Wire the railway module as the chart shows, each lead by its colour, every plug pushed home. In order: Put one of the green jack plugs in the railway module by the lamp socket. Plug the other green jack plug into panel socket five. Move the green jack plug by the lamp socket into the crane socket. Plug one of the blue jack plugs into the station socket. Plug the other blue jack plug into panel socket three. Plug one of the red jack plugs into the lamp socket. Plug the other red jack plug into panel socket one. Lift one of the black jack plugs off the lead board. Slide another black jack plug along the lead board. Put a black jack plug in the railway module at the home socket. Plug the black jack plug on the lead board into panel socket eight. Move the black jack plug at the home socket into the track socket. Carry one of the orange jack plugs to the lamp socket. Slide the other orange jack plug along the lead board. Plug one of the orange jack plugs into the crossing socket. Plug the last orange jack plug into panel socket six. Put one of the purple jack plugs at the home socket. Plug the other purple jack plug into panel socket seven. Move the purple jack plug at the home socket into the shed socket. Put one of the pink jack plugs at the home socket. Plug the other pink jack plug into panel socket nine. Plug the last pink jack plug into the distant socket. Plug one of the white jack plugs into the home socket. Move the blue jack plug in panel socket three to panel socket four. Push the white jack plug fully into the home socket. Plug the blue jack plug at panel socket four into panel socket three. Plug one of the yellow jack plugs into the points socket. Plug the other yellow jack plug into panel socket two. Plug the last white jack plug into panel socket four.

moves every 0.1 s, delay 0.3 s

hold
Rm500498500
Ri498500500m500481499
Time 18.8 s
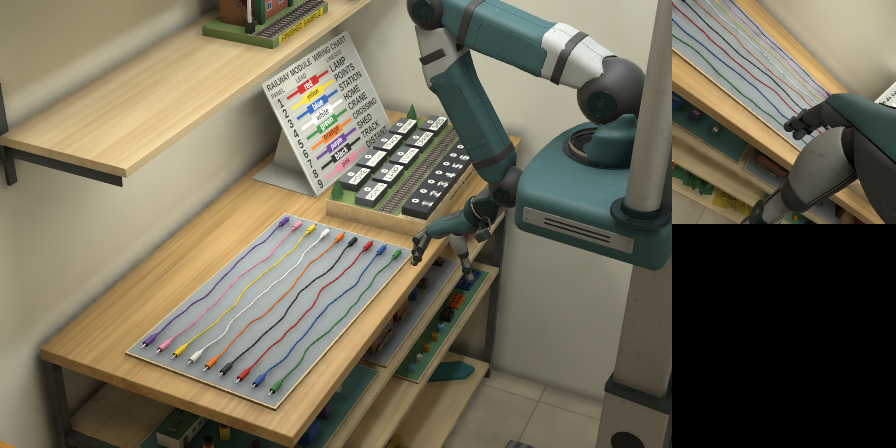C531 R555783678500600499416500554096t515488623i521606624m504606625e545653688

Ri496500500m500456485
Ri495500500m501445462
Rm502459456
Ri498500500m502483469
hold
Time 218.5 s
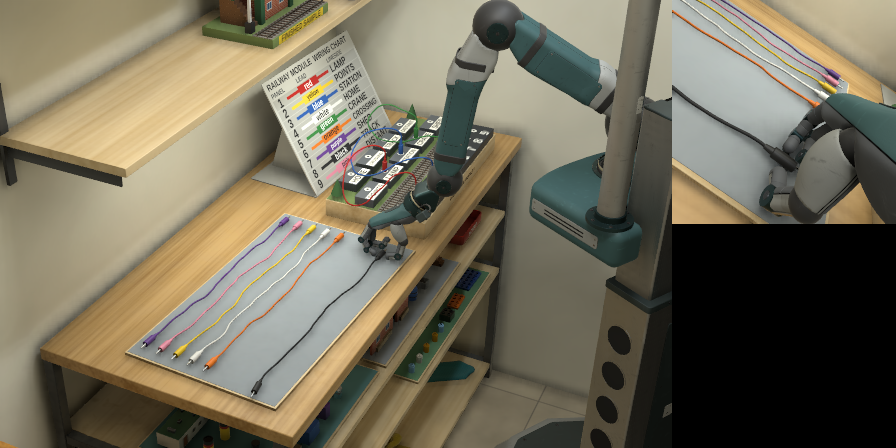C531 R528816736490597480410500544009t517530606i518564608m506543575e581680734

Rt500501500i501495500
Rt500502500i500495500
Rt500499500i500499499m500500499
Rm500500498
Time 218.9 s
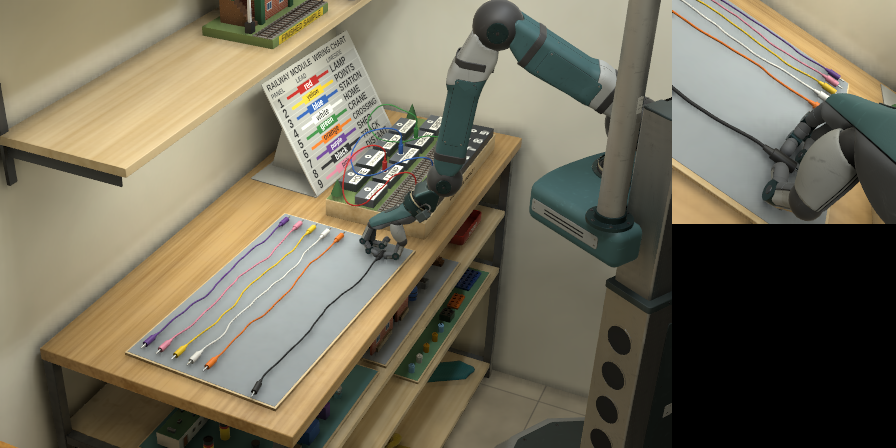C531 R528816736490597480410500544002t517534606i519558608m506543575e581680734

R500500500501498499500m500500497
R500500500508489497500t500502499i500498499
R499500500515480496500i500498500m500500498
R499500499518475496500
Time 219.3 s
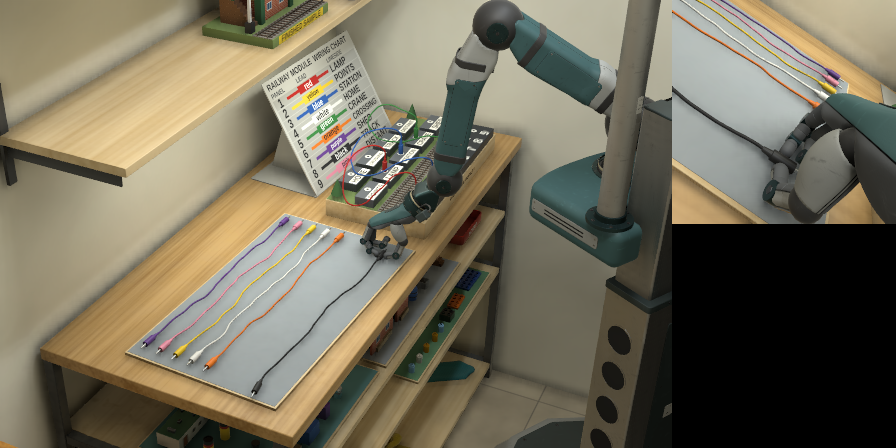C531 R528816736490598480410500544003t517533606i519558608m506543573e581680734

R499501499519474496500t500501500
R500501499519473497500m500500499
R500502499519474499500
R500502499520474502500
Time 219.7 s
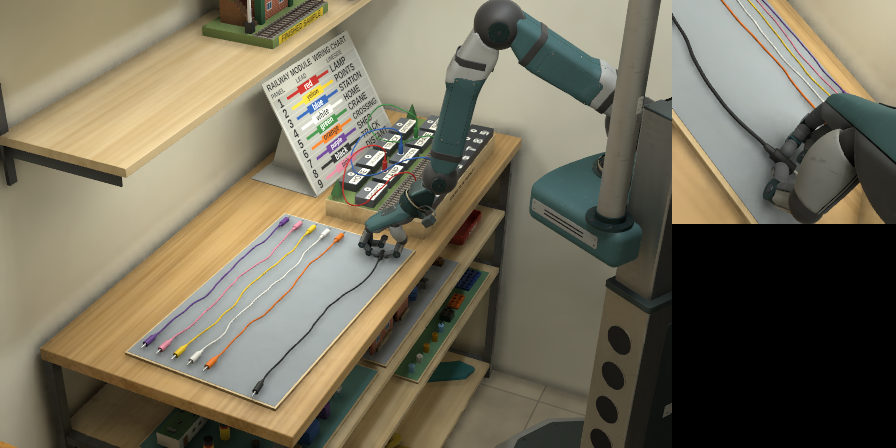C531 R528816737499600502401499512002t517534606i518557608m506543571e582679733

R501502499520475504500
R501502499521476506500
R501502499521477508500
R501502499522478510500
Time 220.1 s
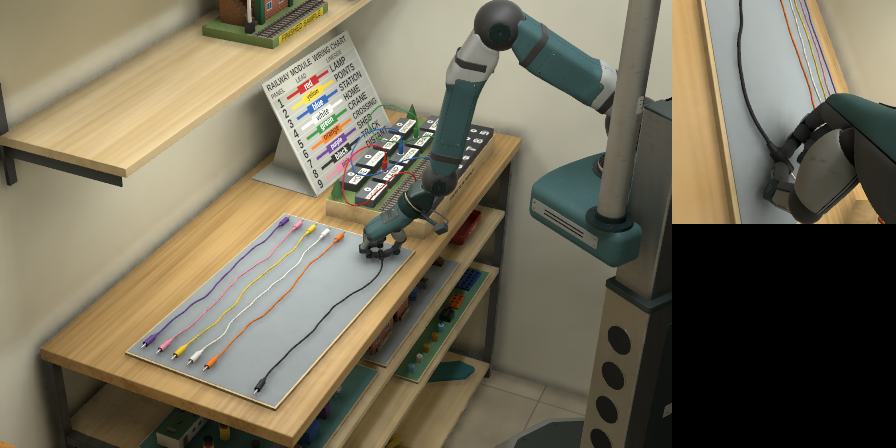C531 R528815738489594532404499470001t517534606i519557608m506543570e581679731

R501503499522480512500
R501503499521483514500
R502503500520485515500
R502502500519488515500
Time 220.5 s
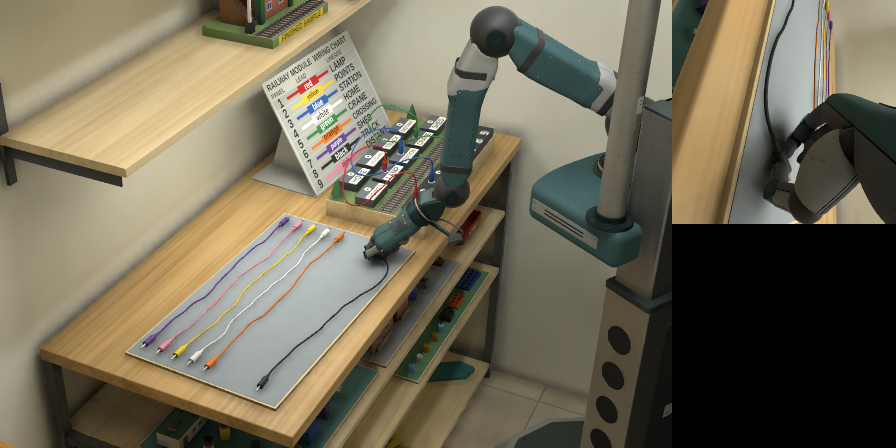C531 R527815738466580550416499445001t517534606i518557608m506543570e578683729

R501502500516491514500
R501502501510495509500
hold
hold
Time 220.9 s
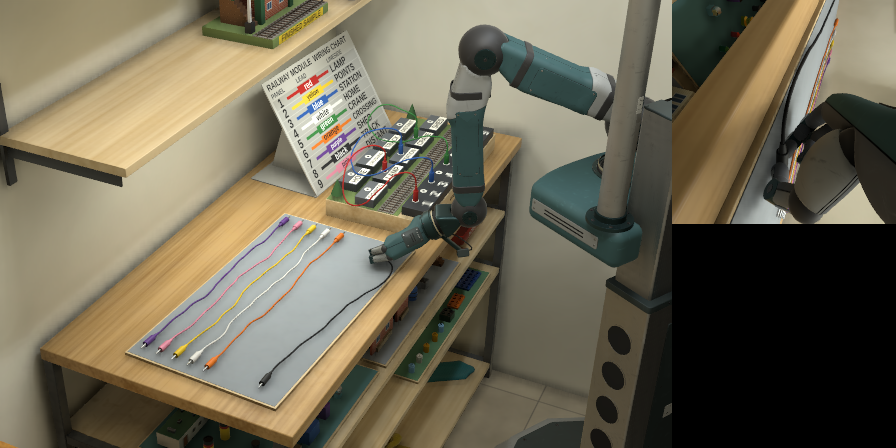C531 R526814738442555560428500431002t517534606i518557608m506543570e573693728

hold
R500493500t501503498i501496498
R500484500t501506497i501494497m500501498
R499478502498502500500m500500497
